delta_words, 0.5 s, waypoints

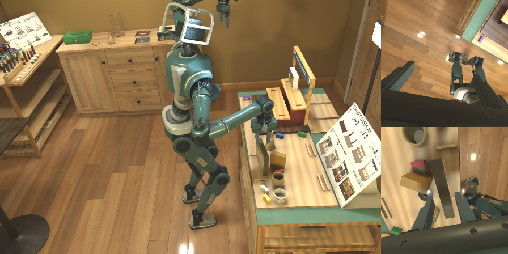R 253 1020 1228, 0 100 1, -100 0 -9, 40. L 147 741 2058, 0 100 0, 21 0 -98, 110. Base. Camera 2014, -5 59 80, 100 9 0

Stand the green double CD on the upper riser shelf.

R right 1 down 61 cw 1 L right 0 B500500500
